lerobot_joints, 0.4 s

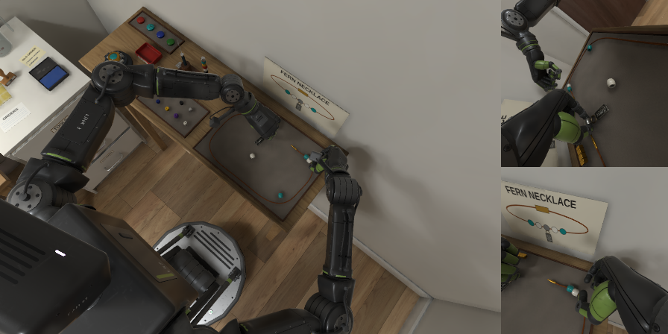R joints 52 37 -47 88 58 -62 46, 595 -143 943, -6 47 -88, 100 0 -6, 6, tips 18 32 106, 18 62 108, 6 43 74, -10 40 66, -21 39 59. L joints 86 26 -102 73 117 -41 -72, 580 34 920, 34 -5 -94, 14 99 0, 1, tips 16 -35 124, 16 -57 126, 6 -45 63, -10 -43 56, -22 -42 51. Torso joints 444. Base. Camera 244 -186 1795, 23 20 -95, 65 -76 -1
{"right_j1.pos": 52.3, "right_j2.pos": 37.3, "right_j3.pos": -47.0, "right_j4.pos": 88.1, "right_j5.pos": 58.1, "right_j6.pos": -62.2, "right_j7.pos": 45.9, "right_grip.pos": 6, "right_thumb_x.pos": 17.8, "right_thumb_y.pos": 31.9, "right_thumb_z.pos": 106.2, "right_index_x.pos": 18.0, "right_index_y.pos": 62.3, "right_index_z.pos": 107.7, "right_middle_x.pos": 6.1, "right_middle_y.pos": 43.4, "right_middle_z.pos": 74.3, "right_ring_x.pos": -10.0, "right_ring_y.pos": 40.0, "right_ring_z.pos": 65.9, "right_little_x.pos": -21.2, "right_little_y.pos": 38.9, "right_little_z.pos": 59.4, "left_j1.pos": 86.4, "left_j2.pos": 26.2, "left_j3.pos": -101.8, "left_j4.pos": 73.5, "left_j5.pos": 117.0, "left_j6.pos": -41.0, "left_j7.pos": -71.8, "left_grip.pos": 1, "left_thumb_x.pos": 15.6, "left_thumb_y.pos": -35.0, "left_thumb_z.pos": 124.4, "left_index_x.pos": 15.9, "left_index_y.pos": -56.9, "left_index_z.pos": 125.8, "left_middle_x.pos": 6.4, "left_middle_y.pos": -44.9, "left_middle_z.pos": 62.7, "left_ring_x.pos": -10.2, "left_ring_y.pos": -43.2, "left_ring_z.pos": 55.8, "left_little_x.pos": -21.8, "left_little_y.pos": -41.9, "left_little_z.pos": 50.8, "t1.pos": 443.7, "forward.pos": 0.0, "left.pos": 0.0, "turn_left.pos": 0.0}

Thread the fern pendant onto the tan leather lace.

{"right_j1.pos": 52.3, "right_j2.pos": 37.3, "right_j3.pos": -47.0, "right_j4.pos": 88.1, "right_j5.pos": 58.1, "right_j6.pos": -62.2, "right_j7.pos": 45.9, "right_grip.pos": 6, "right_thumb_x.pos": 17.5, "right_thumb_y.pos": 32.3, "right_thumb_z.pos": 106.4, "right_index_x.pos": 17.6, "right_index_y.pos": 62.5, "right_index_z.pos": 107.6, "right_middle_x.pos": 5.7, "right_middle_y.pos": 43.5, "right_middle_z.pos": 74.1, "right_ring_x.pos": -10.1, "right_ring_y.pos": 39.9, "right_ring_z.pos": 65.8, "right_little_x.pos": -20.8, "right_little_y.pos": 38.9, "right_little_z.pos": 59.5, "left_j1.pos": 86.4, "left_j2.pos": 26.2, "left_j3.pos": -101.8, "left_j4.pos": 73.5, "left_j5.pos": 117.0, "left_j6.pos": -41.0, "left_j7.pos": -71.8, "left_grip.pos": 10, "left_thumb_x.pos": 15.6, "left_thumb_y.pos": -29.1, "left_thumb_z.pos": 124.4, "left_index_x.pos": 14.7, "left_index_y.pos": -65.7, "left_index_z.pos": 125.6, "left_middle_x.pos": 6.4, "left_middle_y.pos": -43.4, "left_middle_z.pos": 67.4, "left_ring_x.pos": -10.1, "left_ring_y.pos": -42.5, "left_ring_z.pos": 60.1, "left_little_x.pos": -21.4, "left_little_y.pos": -39.7, "left_little_z.pos": 54.4, "t1.pos": 443.7, "forward.pos": 0.0, "left.pos": 0.0, "turn_left.pos": 0.0}
